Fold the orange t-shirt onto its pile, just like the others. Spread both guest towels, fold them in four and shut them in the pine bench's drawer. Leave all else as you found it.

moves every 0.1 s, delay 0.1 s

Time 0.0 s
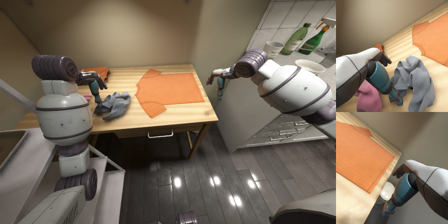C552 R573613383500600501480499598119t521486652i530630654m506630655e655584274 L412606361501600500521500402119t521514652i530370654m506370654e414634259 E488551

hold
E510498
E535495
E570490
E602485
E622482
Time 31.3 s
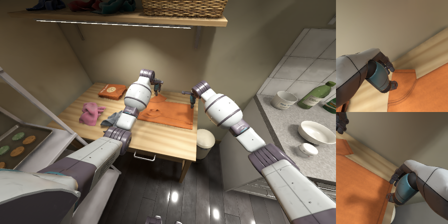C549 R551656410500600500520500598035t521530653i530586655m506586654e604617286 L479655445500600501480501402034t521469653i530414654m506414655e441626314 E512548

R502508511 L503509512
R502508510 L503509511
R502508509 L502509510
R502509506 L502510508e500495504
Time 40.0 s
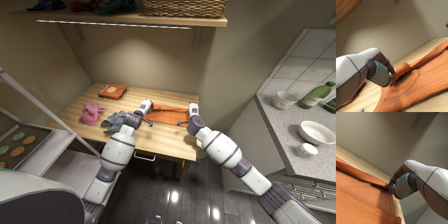C549 R548663397512580558516441579000t523556650i530570654m506566652e609638253 L469659396511583555483556419000t522446651i529429655m506434653e418657242 E512548

R500503498504500499500 L499512491505500499500
R500504498504500499500 L498511493504500499500
R500502499i499482493 L499508496503500500500
hold
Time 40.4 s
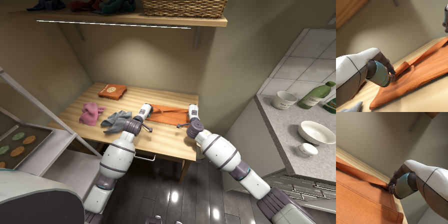C549 R548664396512577562515436576000t523556650i530570654m506566653e608639250 L468663393512579559484561422000t522446651i529429655m506434653e419658235 E512548

hold
Rt502517493
hold
hold
hold
Rm500494497
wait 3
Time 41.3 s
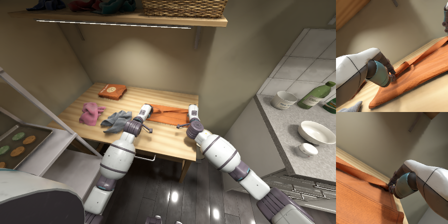C549 R548664396513577563515436575000t522557650i530569654m506566653e608640249 L468663393512579561484562423000t522446651i529429654m506434653e420658234 E512548

Ri498482492
Rt502517492
Ri499482493
Rt502511495i500486494m501497498 Lt502486494i500515494m500504498
Rt500499500i500494498m500501500 Lt500498499i500507498m500499500
R500499500t499487503i499503500m500507502 L500499500t499510502i500498500m500493502
R500498499i499502500m500505502 L500498499i500499500m500494502
Rt500487503i500507501m500507502 L499498499t500513502i500495500m500492501
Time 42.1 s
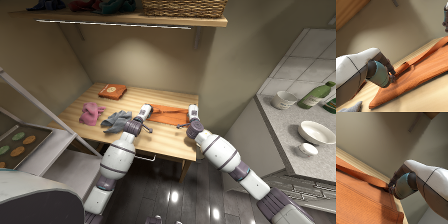C549 R548664396513577563515436575000t522550651i530569654m506570654e608640249 L468663393512579561484562423001t521451652i530429654m506430654e419658234 E512548

R500498499t500495501i500503500m500502500 L499498499t500505501i500498500m500498500
R500498499t500495500i500505500m500505500 L500498499t500504500i500496500m500496500
R500497498t500499500i500501500m500501500 L500497498t500501500i500498500m500499500
R499496497498501501500t500496500i500504500m500504500 L499496497498500500500t500504500i500495500m500495500
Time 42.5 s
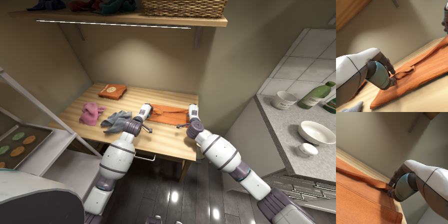C549 R548663396513576563515436575011t521542653i530574654m506574654e608640249 L468662393512579561484562423013t521459653i530426654m506426654e419658234 E512548

R498494495496501501500t500498500i500502500m500502500 L499494495496500500500t500501500i500499500m500498500
R497491493495500501500t500495500i500505500m500505500 L498492493495500501500t500504500i500496500m500496500
R498491490494499501500t500499500i500501500m500502500e510493503 L498492490495500501500t500502500i500499500m500499500
R498489487494499501500t500496500i500504500m500504500e510493502 L498490489495500501500t500505500i500495500m500496500
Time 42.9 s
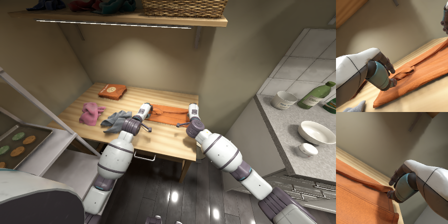C549 R547661393512580559516440578021t521538653i530578654m506579654e609639250 L467660390511582556484558420021t521463653i530422654m506421654e418658234 E512548

R498489486494500501500t500498500i500501500m500501500e510493502 L498489489495500501500t500501500i500499500m500499500
R498490486492496501500t500495500i500505500m500504500e515489502 L499489491493503502500t500504500i500496500m500496500
R499490487490491501500t500498500i500502500m500501500 L500490492491507503500t500501500i500499500m500498500
R501489486489488501500t500496500i500504500m500505500 L503488493490509504500t500505500i500495500m500495500
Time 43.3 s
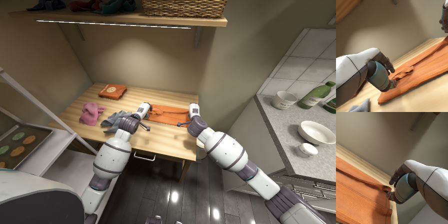C549 R546657387509585551514448584027t521534653i530582654m506582654e614636250 L467656385511586549481550416027t521466653i530418654m506418654e414657235 E512548

R502490484488487500500t500499500i500501500m500502500 L505489492490510504500t501501500i500499500m500499500
R503491483488487500500t500495500i500504500m500505500 L508488492490510503500t501504500i500496500m500496500
R504489482488487501500t500498500i500501500m500501500 L509487492489509503500t500501500i500499500m500499500
R504490481488488501500t500496500i500504500m500504500 L511487492489509503500t500505500i500495500m500495500
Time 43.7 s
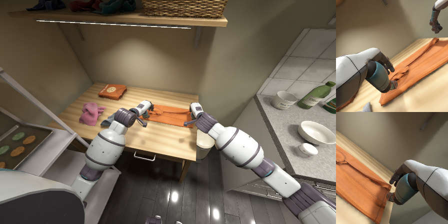C549 R546653380502592539499461592034t521531653i530585654m506586654e625626252 L469652381512593536467538413034t522469653i530415654m506414654e401651245 E512548

R504489481488488501500t500495500i500505500m500505500 L511486493490509503500t500505500i500495500m500495500
R502493487492492501500 L508491495493507502500
R501496494496496501500
hold
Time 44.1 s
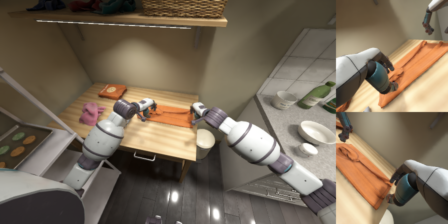C549 R547650373497596527486473595044t521526653i530590654m506591654e635617252 L473648378511596524457526414044t521474653i530410654m505409654e395646256 E512548

hold
hold
hold
R503500498499494500500t501501500i500499500m500499500e509489500 L514498508499506501500i500501500m500501500
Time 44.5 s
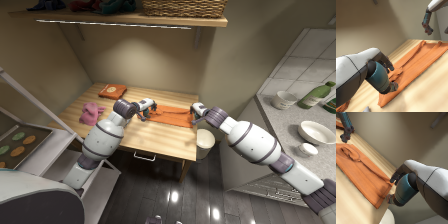C549 R547650373496597526486474596045t521525653i530590654m506591654e635616253 L473648378512597523457526414045t521474653i530409654m505409654e395645257 E512548

R504500495498489499500t501502500m500498500 L527496517498512502500t500499500m500502500
R506500494497486498500t501503500m500499500 L534494523498515503500t500497500m500501500
R504503494497485499500t500506499i500497499m500498499 L534498521497515502500t500493500i500503500m500501500
R504501495497484499500t500499500i500501500m500499500 L533497520497515502500t500501500i500499500
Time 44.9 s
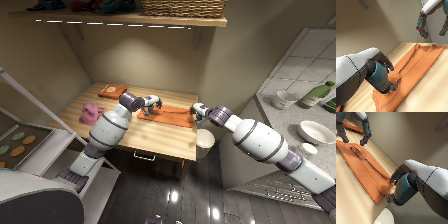C549 R549650371495597522471477593042t522528653i530589654m506590654e640611252 L483646384512597519443522421042t521473653i530410654m506410654e396642268 E512548

R503500494497484499500t500502500i500498500m500499500 L532497518498515502500t500498500i500502500m500502500
R502499494497485499500t500498501i500501501 L532497518498515502500t500501500i500501500m500501500
R502501494496485499500 L532499516498515502500t500498500i500501500
R501501496496485499500t500504500i500497500m500498500e509478509 L531498516498515502500t500494499i500504499m500502499
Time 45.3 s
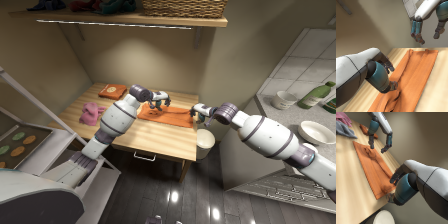C549 R550650369493598518452481586040t521529653i530589655m506589654e645602254 L496645392512598513427518434038t521471653i530412654m506412654e402637285 E512548

R501501497497485499500t500501500i500498500m500499500e507479510 L530499514498515501500t500499500i500502500m500503500
R501501497497485499500t500501500 L529499512497515501500t500499500m500501500
R501501497497485499500t500504499i500497499m500499500 L528500510497515502500t500502501i500499501
R500501499497485499500t500501500i500498500 L528499509498515502500t500501500
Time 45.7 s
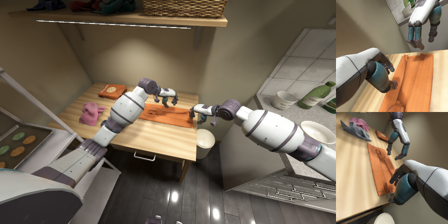C549 R550651367492599512437485576037t522530653i530587655m506587654e648595257 L507645396511599508415514449034t521468653i530414654m506414654e410632298 E512548

R500501500497485499500i500499500m500499500 L528500507498515502500t500496500i500502500m500502500
R499502500497487499500t500504500i500497500m500499500 L526501505499514502500t500499500i500502500m500501500
R499501501498489499500t500499500i500501500m500501500 L526501504499512502500t500499500
R498502500498490498500t500503500i500497500m500499500 L525503503500511502500t500502500m500501500
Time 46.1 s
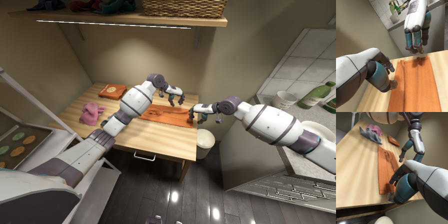C549 R550652367492599507421490561031t522533653i530584654m506586654e648591261 L519645399509600503405510469032t521467653i530415655m506414654e420627308 E512548

R498502501499490498500t500498500i500501500 L526503502500511502500
R497503501499490498500m500498500 L524506502500511502500
R496505501499490498500 L525507502500511502500
R495505501499490498500 L524509502500511502500
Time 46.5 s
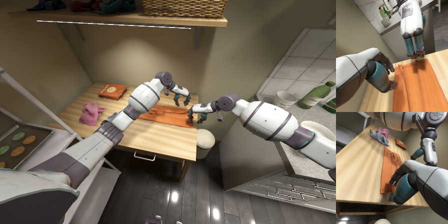C549 R549653367494600504413493549032t522532653i530584654m506585654e646591265 L529647400506600502401507484033t521469653i530415655m506415654e429623315 E512548

R494505501499491498500 L524510502500511502500
R494505501499491498500 L522511501500511502500
R493506501499490498500 L522512501500511502500
R492506502499490498500e490499515 L522512500500511502500
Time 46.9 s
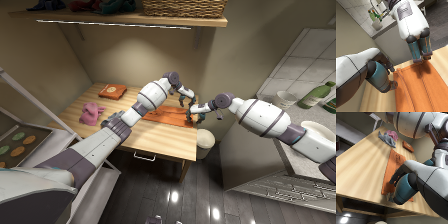C549 R547655367497600502407496537033t522531653i530585654m506585654e642592270 L539651401504600501400504500033t521469653i530415655m506415654e439619320 E512548

R492506502499490498500 L522513500500511502500
R493506503499490498500 L521513499500511502500
R492506501499491498500 L519513499500511502500
R495504501499494499500 L512508499
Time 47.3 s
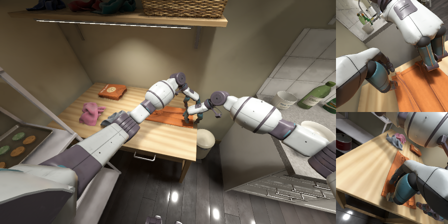C549 R544658368499600501403499524033t522531653i530585654m506585654e638592275 L547657401501600500401501516033t521469653i530415655m506415654e449616323 E512548

L505503499
L499500500500500500500
hold
hold
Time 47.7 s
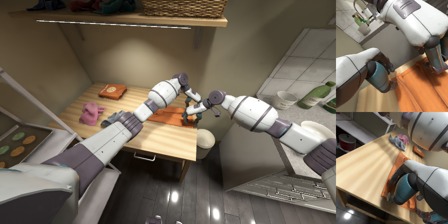C549 R543658368500600500402500520033t522531653i530585654m506585654e636592277 L549658400500600500402500520033t521469653i530415655m506415654e453614325 E512548

R501507500 L499508500
R502514500 L498514500
R502517500 L497517500
R501514501 L498513500
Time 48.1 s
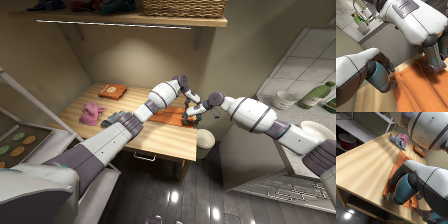C549 R543662368500600500402500520033t522531653i530585654m506585654e635593277 L549662400500600500402500520033t521469653i530415655m506415654e453615324 E512548

R501511501 L498511500
R500510500 L499511500
R500507500 L499508500
R500506500 L500506500
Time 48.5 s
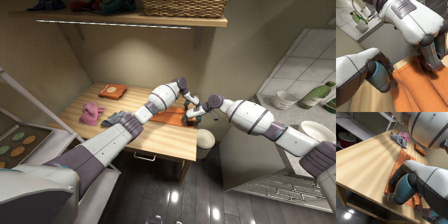C549 R543666368500600500402500520033t522531653i530585654m506585654e635596277 L548666401500600500402500520033t521469653i530415655m506415654e454616323 E512548

R500505499 L500505500
R500504499 L500505500
R500503500
L500505500
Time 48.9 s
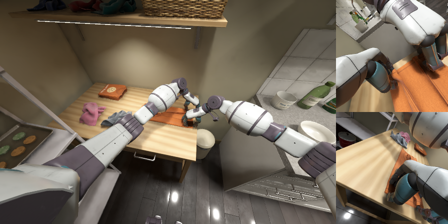C549 R543667369499600500402499520032t522531653i530584654m506584654e634597277 L548667401500600500402500520032t521468653i530415655m506415654e454616323 E512548

Rm500501501 Lt500501501
Ri500501501
hold
Rt500501500i500500501m500499500 Lt500499500i500502500m500501500
R499503501t500503500i500498500 L499504500t500497499i500503499
Rt501509498i500494498m500497499 L498503501t501491498i500506498m500502499
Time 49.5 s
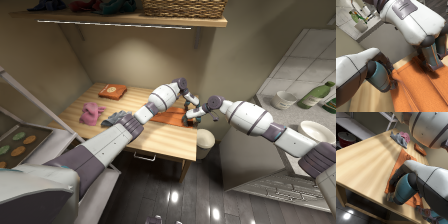C549 R543667369499600501402499520032t522532653i530584655m506584654e634597277 L548667401500600500402499520032t521468653i530416655m506416654e454616324 E512548

R498503501t501517496i500489497m500495499 L497503501t502485497i500509498m500504499
R499502501t502522494i500486496m500493498 Lt503479494i500512497m500506498
R499502501t502520494i500487496m500493498 L499502500t502478493i499513496m500507498
R499501500t501514495i500490497m500494498 L499501500t502483494i499511496m500507498
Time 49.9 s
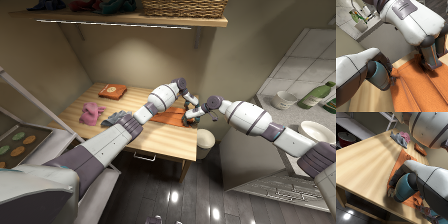C549 R542667368499600500402499520004t523550649i530572652m506577652e634597277 L547667401500600500402500520007t523452649i530427652m506421653e453616323 E512548

R498501500t501511496i500491497m500495499 L498500501500500500500i500509497
R498501500t501511496i500490497m500496500 L497500501t502488496i500510497m501504499
R498501501t501512496i500489497m500496500 L497501501i500511497m501503500
R498501501t501513495i499488496m500495499 L497501500t501487496i500512497m500503500
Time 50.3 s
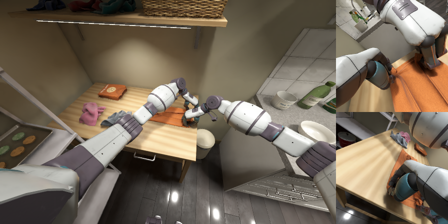C549 R542668369500600500402499520000t523551649i530571652m506573652e633597277 L546667401500600500402500520001t523448649i530427652m506427651e453616323 E512548

R498501501t501515495i499487496m501495499 L498501500t501486495i500513496m500503500
R498501500m501494499 L498501501i499514495m500504499
R498501500t501516494i500486495 L498501501t501485494i499515495m500504499
R497502500t501517493m500494498 L497501501
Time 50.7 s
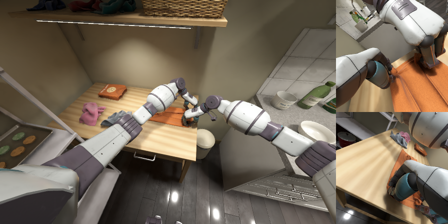C549 R541667369500600500402500520000t523551650i529571653m506571653e633597278 L545667401500600500402500520000t523448649i530427653m506430651e452617323 E512548

R497502501t501518493i500485495m500494498 L497501501t502484494i500516495
Lm500503500
Rm500494498 Lt502483493i499516494
R499502500t501519492i500485494m500493497 L499502500t502482493i499517494m500504499
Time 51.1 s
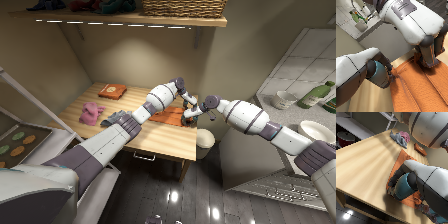C549 R540667369500600500402500520000t523550650i530570653m506571653e632597278 L545667401500600500402500520000t523448650i530428654m506431651e452617323 E512548

Rt501520492e501497502
Lt502481493
Ri499485494 Li500518493m500504499
R499501501m501493497 L499501501
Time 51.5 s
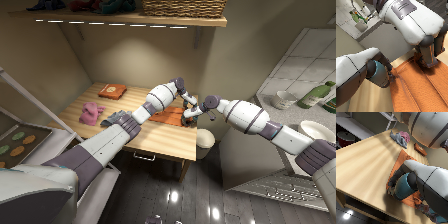C549 R540667369500600500402500520000t523550651i531570654m506570653e633596279 L544667401500600500402500520000t522448651i529428654m506432652e451617323 E512548

R498498501 L498498501t502480492i499519493
R496494501i499484494 L496494501i499519493
R495491501 L495491502m501504499
R495489502 L495490502i500520492m501504498
